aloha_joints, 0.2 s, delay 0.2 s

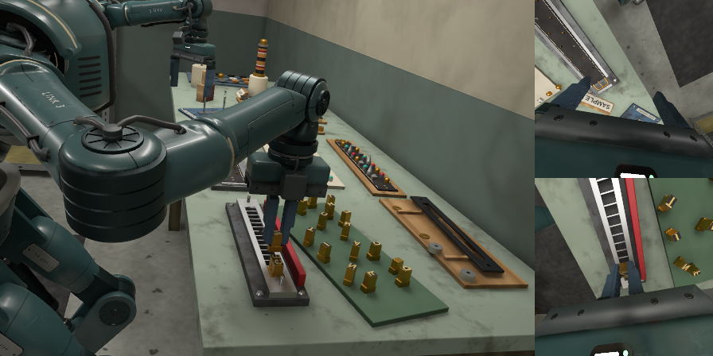R joints 76 62 -70 111 -93 100 -44, 423 -292 871, -1 0 -100, 100 1 -1, 13. L joints 94 89 -78 121 -82 104 -103, 329 399 934, -1 0 -100, -70 71 0, 110. Torso joints 289. Base. Camera 237 -886 1201, 24 90 -36, 97 -20 14
[1.640, 1.557, -1.368, 2.104, -1.423, 1.809, -1.800, 1.00, 1.320, 1.085, -1.216, 1.931, -1.629, 1.743, -0.760, 0.12, 0.289, 0.000, 0.000, 0.000]

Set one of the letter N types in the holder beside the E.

[1.640, 1.557, -1.368, 2.104, -1.423, 1.809, -1.800, 1.00, 1.283, 1.088, -1.233, 1.939, -1.667, 1.701, -0.758, 0.08, 0.289, 0.000, 0.000, 0.000]
